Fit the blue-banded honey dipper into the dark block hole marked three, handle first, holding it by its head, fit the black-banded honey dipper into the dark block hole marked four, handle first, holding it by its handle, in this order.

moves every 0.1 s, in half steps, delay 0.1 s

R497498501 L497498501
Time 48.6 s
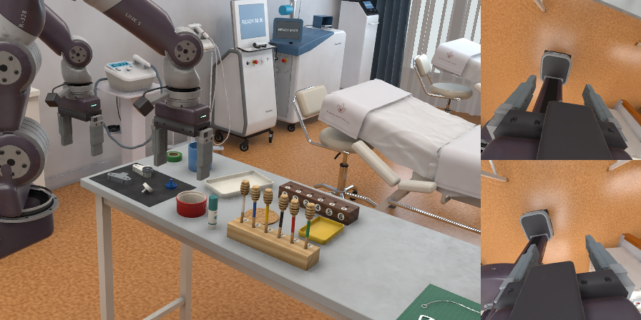C521 R477602496499600500583501444094e418511483 L412620565501600500583500444094e360520545

R497494501 L497494501
R497482501e500484500 L497482501e500484500
R496466499e500466500 L498466499e500466500
R497452498e498454499 L498452499e498454499
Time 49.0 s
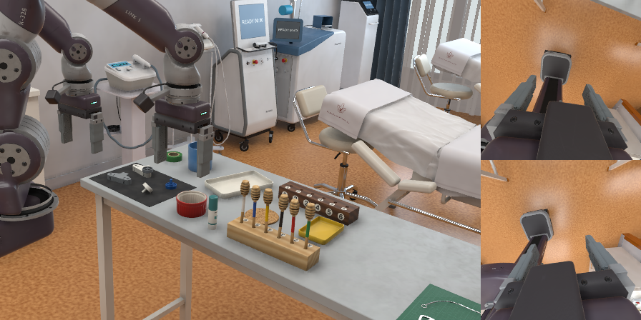C521 R477600496499600500583501444094e418510483 L412617565501600500583500445094e360519545

R497442498e496452499 L496444499e494452498
R497444501e497452501 L496446499e496452499
R497450501e500454500 L496452499e500454500
R497456501e500456500 L497456501e502454501
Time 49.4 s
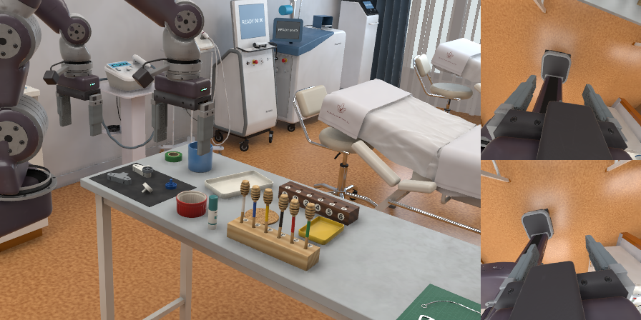C521 R477589496499600500583501444094e418500483 L412606565501600500583500445094e359509545

R497456501e500456500 L497456501e500456500
R497454501e500456500 L498456499e500456500
R497460501e502458501 L498460499e502458501
R497472498e504464501 L497472501e508464503
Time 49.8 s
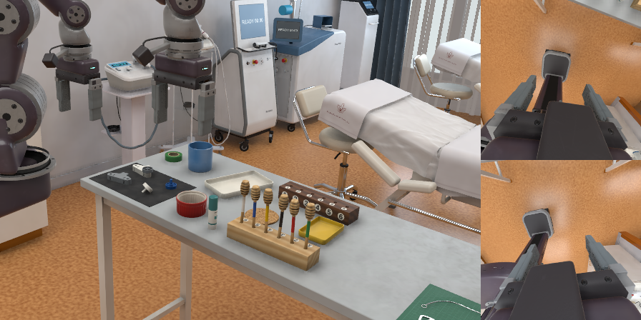C521 R477580496499600500583501444094e418491483 L412598565501600500583500445094e359499545

R498486499e504480501 L497486501
R497494501
hold
hold
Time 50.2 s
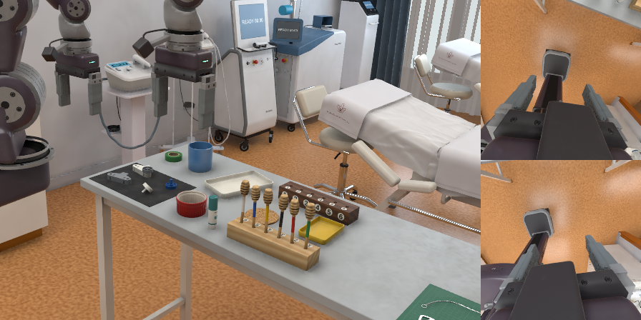C521 R477577496499600500583501444094e419486483 L412595565501600500583500445094e361495545

hold
B501500499
B504500494
B509499486
B516499476
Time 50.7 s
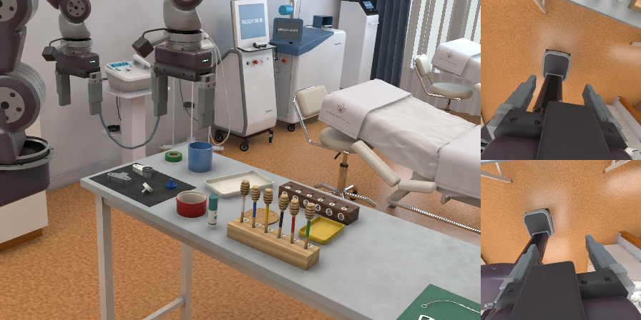C521 R477577495499600500583501444094e419486483 L412595565501600501583500444094e361495546

B524498466
B530497456
B535496448
B540495440
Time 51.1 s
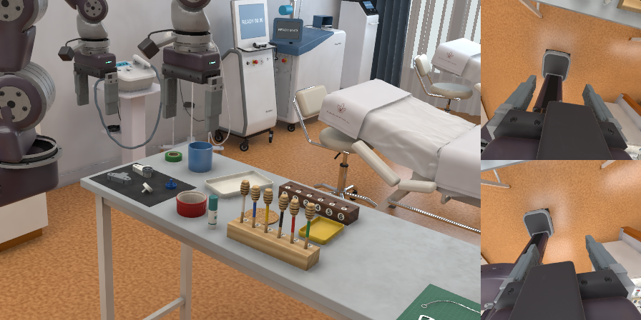C521 R481577492499600501578501438094e423486485 L422595566501600501578500438094e372495552

R500500500 B545495433
B549494428
B552493423
B554493420
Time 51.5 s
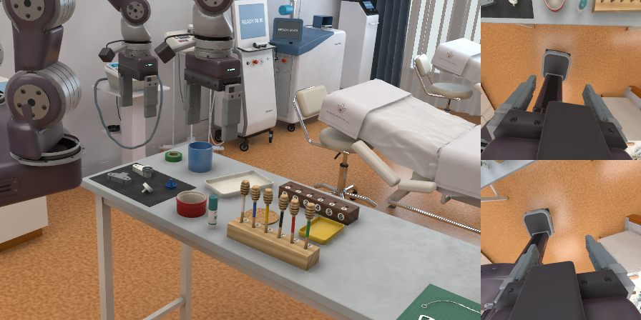C521 R492577481499600501563501423094e433486486 L449595566501600500564500423094e395495562

B555493417
B557492415
B557492415
B555493418
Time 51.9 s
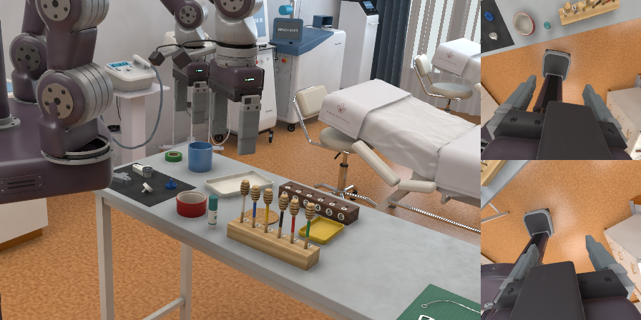C521 R501577469499600501546501411094e445486486 L477595561501600500546500411094e426495568

B554493420
B551493425
B548494429
B543495435
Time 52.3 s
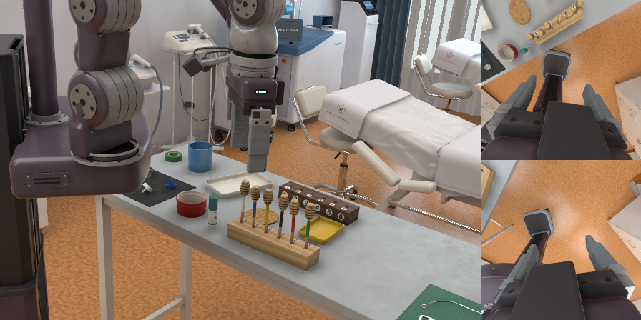C521 R508577451499600501521501402094e456486482 L509595546501600500522500402094e457495567

B539496442
B534496451
B528497459
B521498468
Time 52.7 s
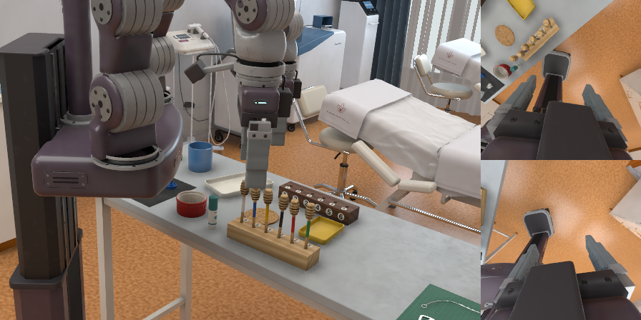C521 R509577439500600501506501400094e464486478 L525595533501600500506500400094e480495561

B515499477
B508499488
hold
hold
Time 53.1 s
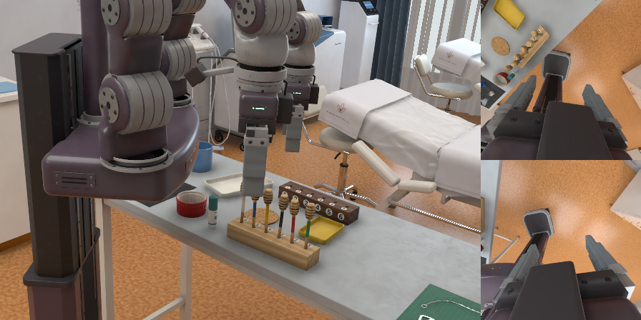C521 R509577433500600501497501400094e466486476 L533595525501600500497500400094e488494558

hold
hold
hold
hold
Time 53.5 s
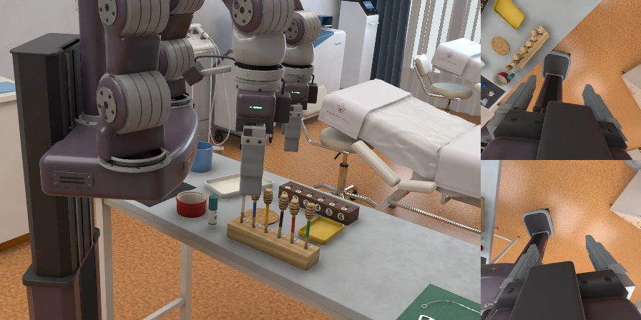C521 R508577433500600501497501400094e467486476 L532595525501600500497500400094e488495558

hold
hold
L493508514500504500460
L491520528500510500460
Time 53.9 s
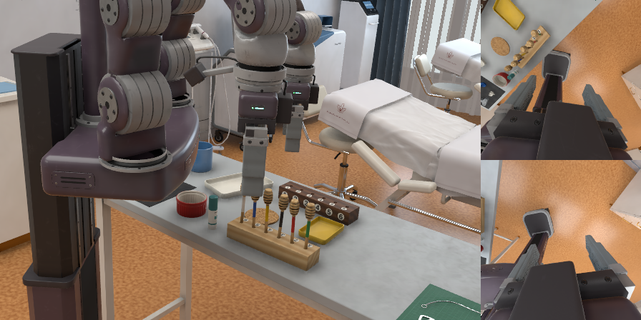C521 R509577432500600501497501400094e467486476 L533595525501600500497500400094e488495558

L489538550500516500461
L484554568500524500500
L479564579500528500500
L478566584500528500500
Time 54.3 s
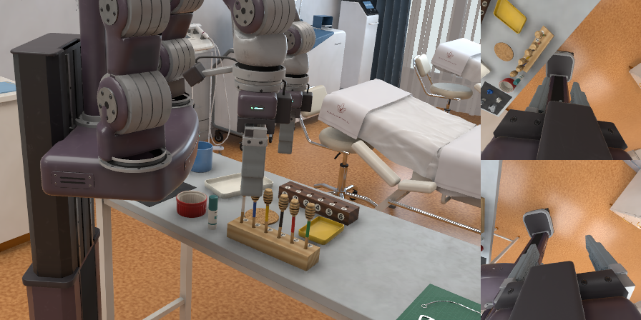C521 R509577432500600501497501400094e467486476 L531603534500600500486500401044e490495560

L478566584500528500500
L478566584500530500500
L478568584501530498500
L478568584501530498500
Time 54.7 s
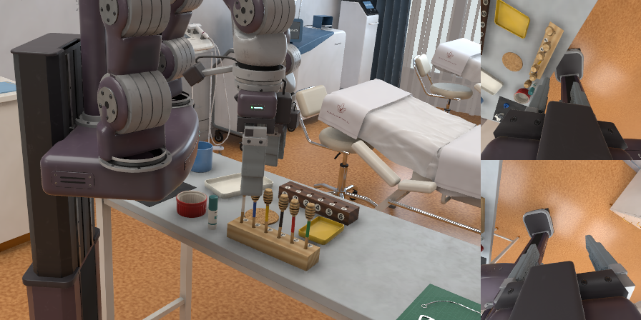C521 R509577433500600501497501400094e467486476 L526617551500600499465499406044e495499564

L478568584501530498500
L481564581501528498500
L482552567503522499500
L486538551502516501500
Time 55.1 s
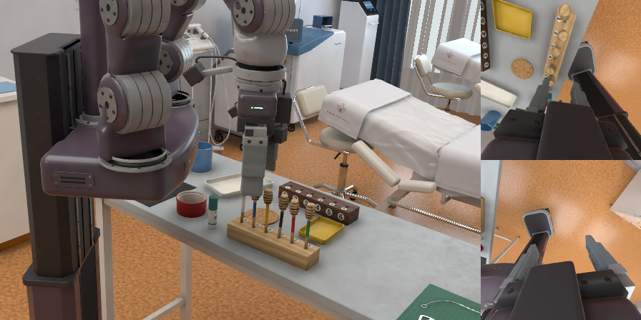C521 R509577433500600501497501400094e467486476 L522631568500600499446499416044e505506571

L492524531500510500500
L497510515501506498500
L496504507
hold
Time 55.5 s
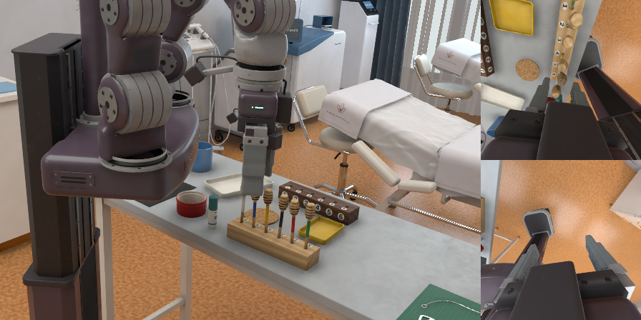C521 R509577433500600501497501400094e467486476 L521637575500600500439500421044e509511575

L499500502
hold
hold
hold
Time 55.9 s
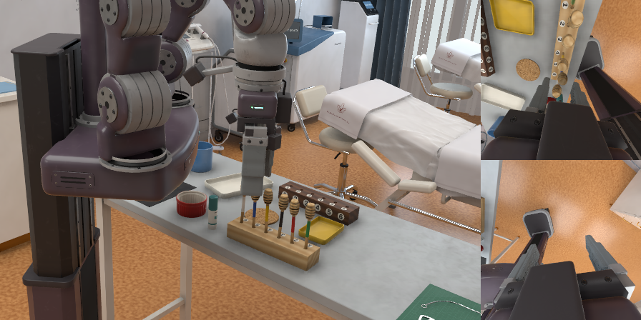C521 R509577433500600501497501400094e467486476 L520637575500600500439500421044e510511576

hold
L497498501
hold
L498498503
hold
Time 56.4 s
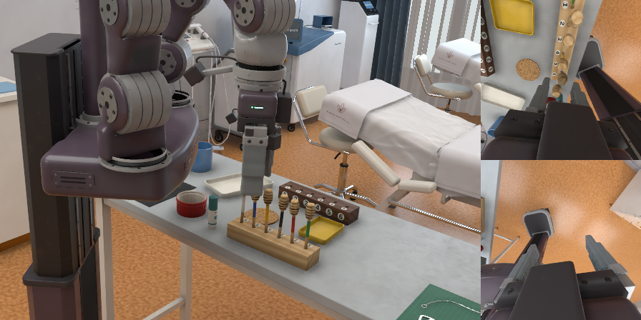C521 R509577433500600501497501400094e467486476 L520637575500600500439500421044e510511575

hold
hold
Re501500498 L496514499e496516502
Re500498500 L494534501e496534502
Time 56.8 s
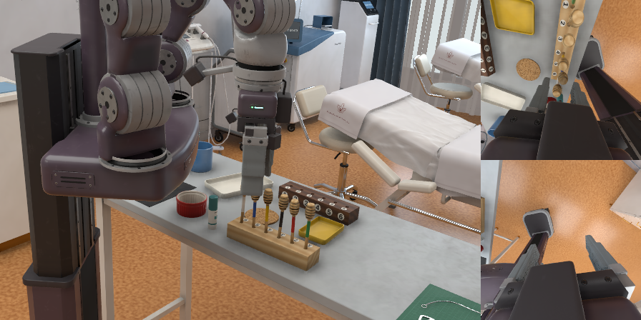C521 R509577433500600501497501400094e467486476 L520638575500600500439500421044e510511576

Re498498499 L493552503e498552503
Re500498500 L493560503498500499500e498560503
Re501500498 L497554501e498554503
Re501500498 L499540502e497542501
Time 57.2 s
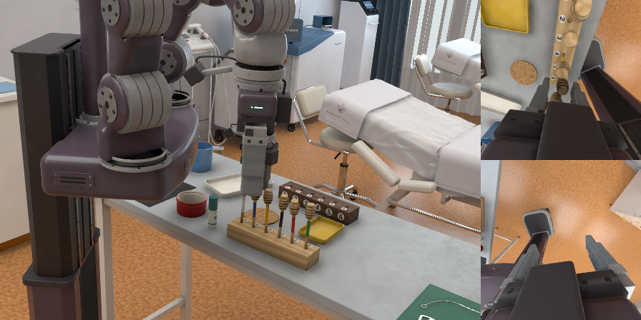C521 R509577433500600501497501400094e467486476 L519649576500600500439500421044e510521576

L499520502e499522502
L497506501e502508501
Le502500501
L500498500500500500460
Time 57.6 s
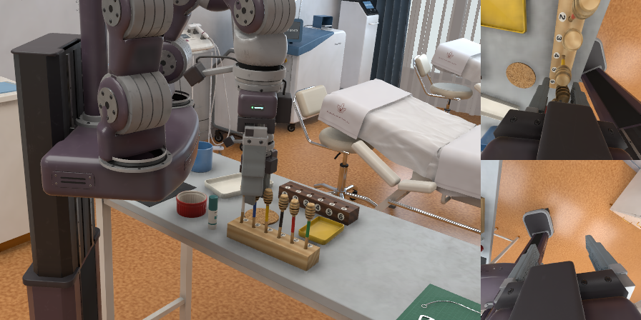C521 R509577433500600501497501400094e467486476 L519653576500600500439500421044e510527576

L500498500500500500460
L499498502500500500468
L499500502
L499498502
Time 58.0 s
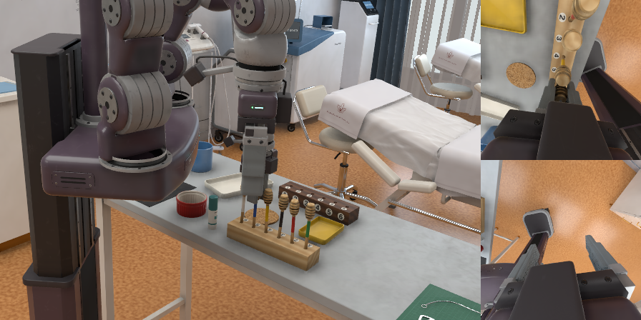C521 R509577433500600501497501400094e467486476 L519653576500600500439500421024e510526576

L499486502
L499472502
L497458501
L497452501
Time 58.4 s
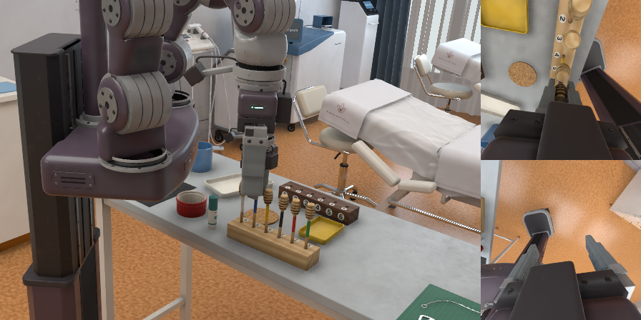C521 R509577433500600501497501400094e467486476 L519649576500600500439500421024e510524576

L497456501
L497466501
L499480502
hold
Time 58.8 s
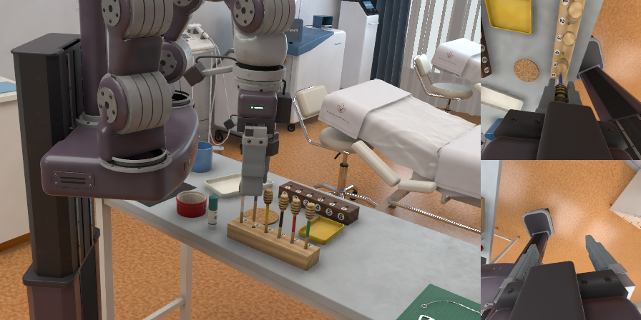C521 R509577433500600501497501400094e467486476 L519641576500600500439500421024e509515576

hold
L497500501
hold
L499498502500498500500
L505498510500494500500
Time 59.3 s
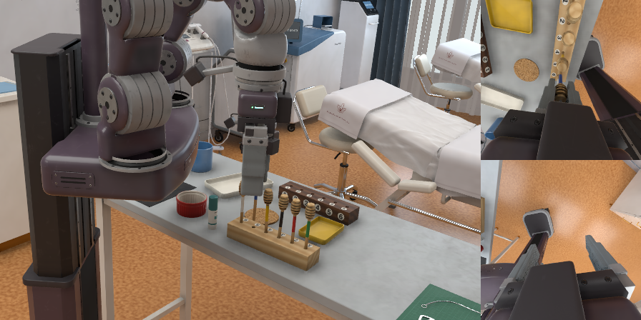C521 R509577433500600501497501400094e467486476 L519641576500600500439500421024e510514576

L511498519500488500500
L526494534500478500500
Re501500498 L534492546500468500500e525494538
L539492554501462498500e525496543
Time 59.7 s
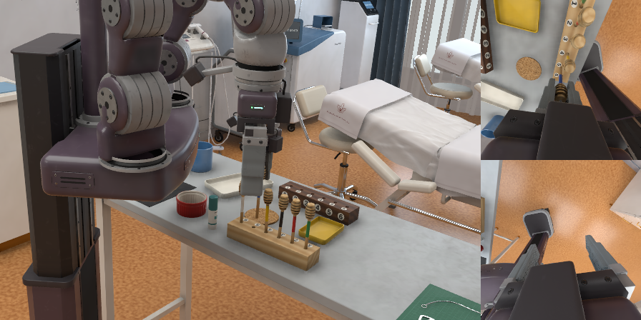C521 R509577433500600501497501400094e467486476 L522640579500600500446499416024e511514579

Re499500502 L540494555501462498500e520498542
L542494556501462498500
L540492555500462500500
L542490556500462500500
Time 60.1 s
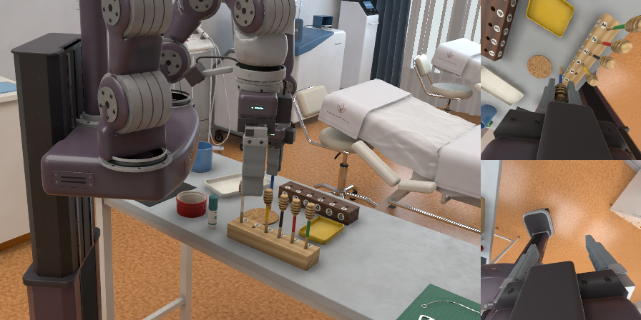C521 R509577433500600501497501400094e467486476 L531639591500600499471499404024e515513588

L542490556503462499500
L542490556503460499500
L540490555501460498500
L540490555500462500500
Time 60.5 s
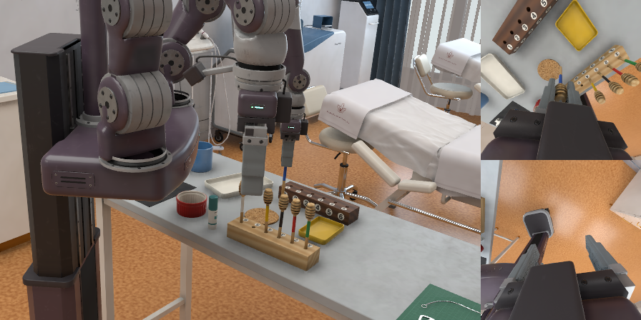C521 R509577433500600501497501400094e467486476 L540637602500600500499500400024e516514595

L542492556500462500500
L543492555501462498500
L541490553501462498500
L538494551503462499500
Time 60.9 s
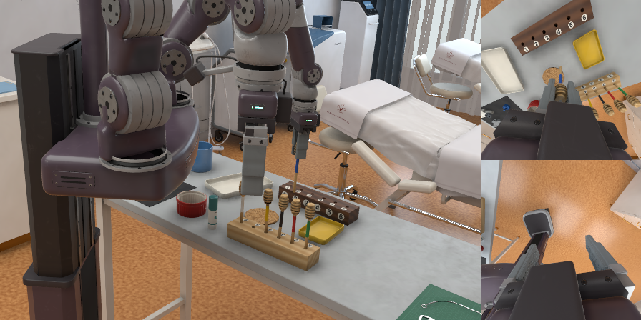C521 R509577433500600501497501400094e467486476 L548635613500600499524499403024e518517601

L538498549503462499500
L536506547501462498500
L534512544500462500500
L530522541500462500500
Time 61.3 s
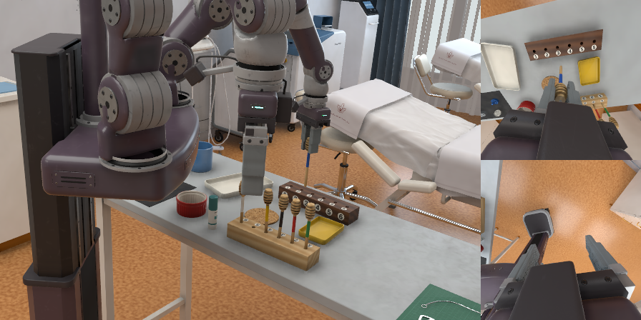C521 R509577433500600501497501400094e467486476 L558635625500600500553500415024e520522606

L528530537501464498500
L522528529501472498500
L512522518501482498500
L505514508501490498500
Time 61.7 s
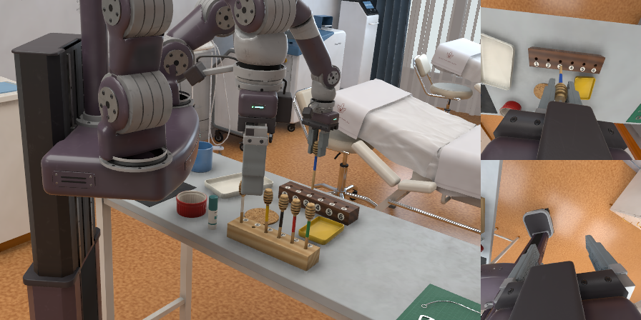C521 R509577433500600501497501400094e467486476 L564641632500600499572500431024e524531611

L501506503501494498500
hold
hold
hold
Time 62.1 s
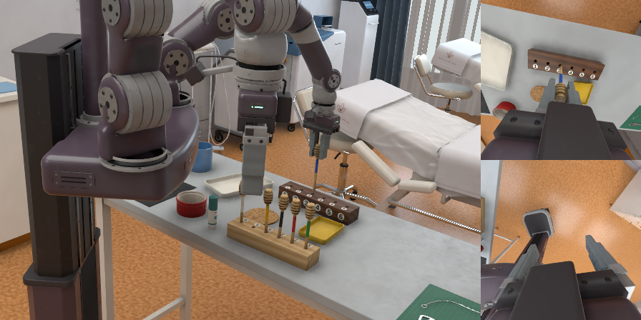C521 R509577433500600501497501400094e467486476 L565643634501600500576499435024e525533612

hold
hold
L497498498
hold
hold
L498498499
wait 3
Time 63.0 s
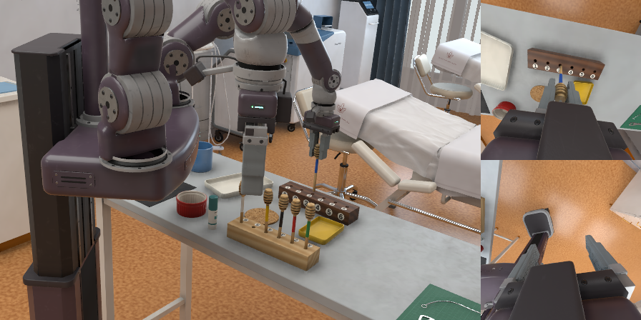C521 R509577433500600501497501400094e467486476 L565643633501600500576499435024e525533612

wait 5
L496500502499500502500
L498502503
L498504503
L496506502
L497508501
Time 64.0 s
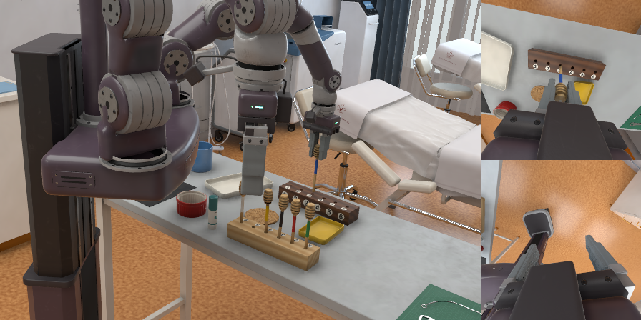C521 R509577433500600501497501400094e467486476 L565644634500600499576500435024e525534612

L498508499
L498508499
L498508499
L498510499
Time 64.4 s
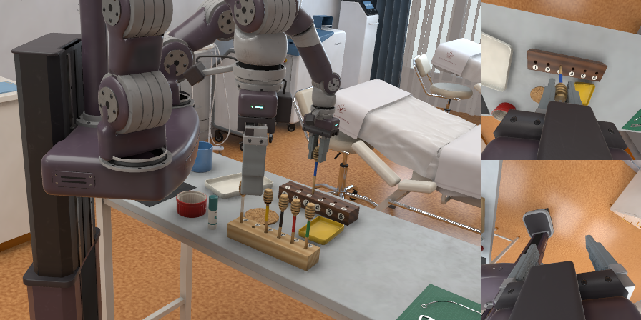C521 R509577433500600501497501400094e467486476 L565646634500600499576500435024e525535613

L498510499
L497510501
L497508501
L498508499
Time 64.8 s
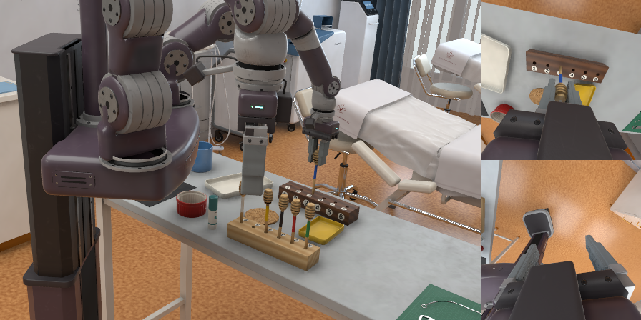C521 R509577433500600501497501400094e467486476 L565648634500600499576500435024e526537613

L498508499
L498508499
L497508501
L498510499
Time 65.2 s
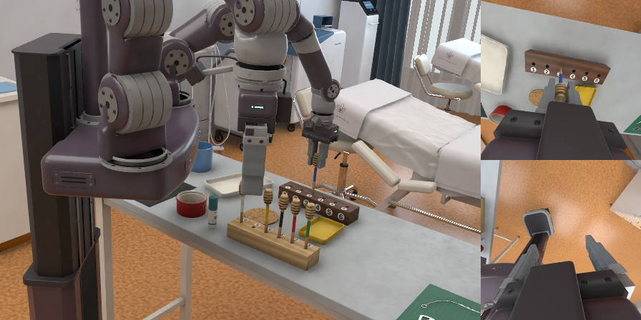C521 R509577433500600501497501400094e467486476 L565651634500600499576500435024e526539613

L498510499
L498508499
L497504501
hold
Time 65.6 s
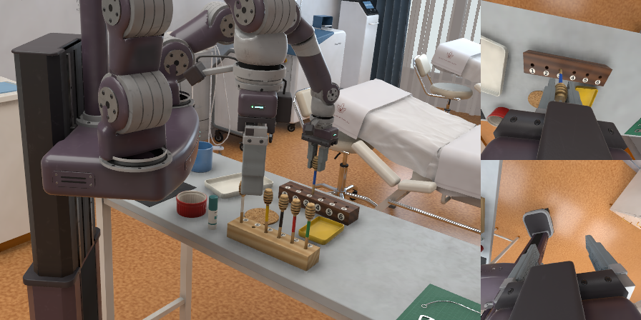C521 R509577433500600501497501400094e467486476 L565653634500600499576500435024e527541614

hold
hold
L498500499500500500520
hold
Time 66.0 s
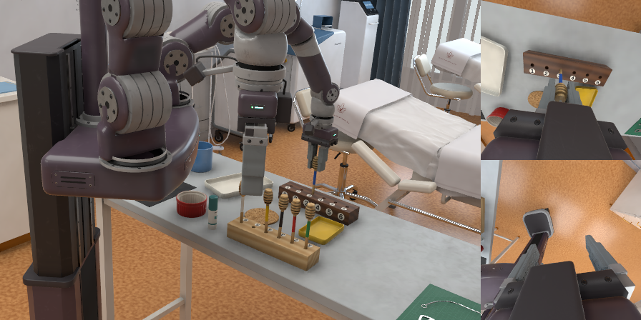C521 R509577433500600501497501400094e467486476 L565653634500600499576500435024e527541614

hold
L497498501
hold
L497488501
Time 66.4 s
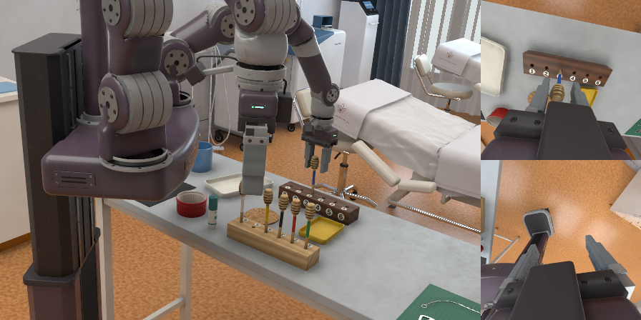C521 R509577433500600501497501400094e467486476 L565653634500600499576500435044e527541614

L498476499
L498454499
L498436499
L498424499
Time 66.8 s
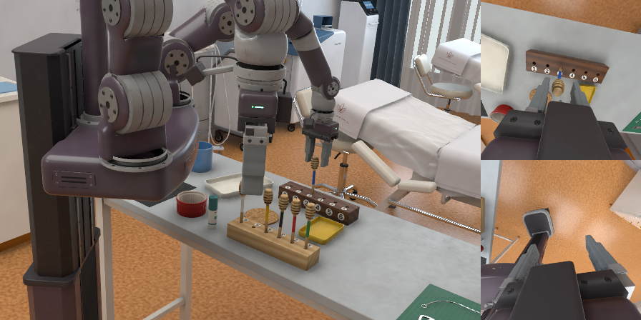C521 R509577433500600501497501400094e467486476 L565647634500600499576499435044e526537613

L498424499
L498442499
L498462499
L498482499
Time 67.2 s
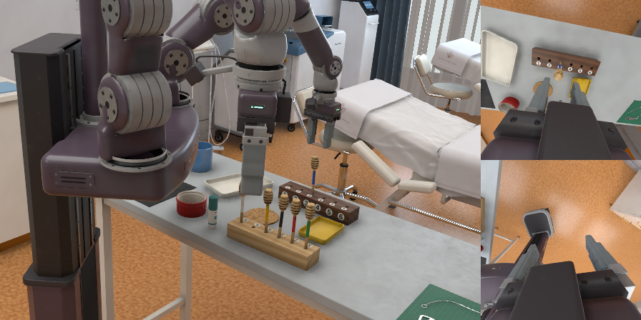C521 R509577433500600501497501400094e467486476 L565633634500600500576499435044e522527611

L497492501
L497496501
hold
hold
B496494500
